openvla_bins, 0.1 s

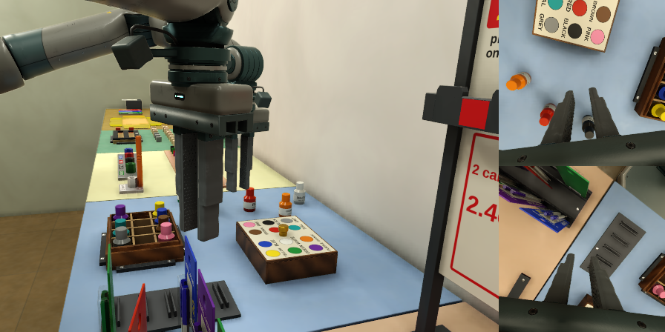R -60 69 463, -3 97 25, -69 -20 69, 26. L -25 41 858, -4 97 25, -76 14 -64, 25. Base. Camera 353, 3 -97 -25

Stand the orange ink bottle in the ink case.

128 128 128 128 128 128 51 144 127 137 128 156 136 50 128 128 128
